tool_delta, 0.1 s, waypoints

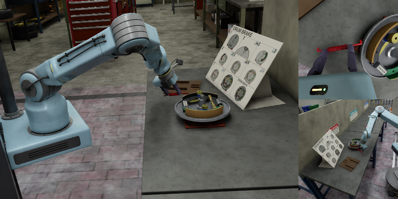R 87 513 1234, 46 87 19, 78 -29 -56, 52. Base. Camera 580, -3 40 91, 100 7 0

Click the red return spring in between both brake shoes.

R500511481498498465491 B500500500
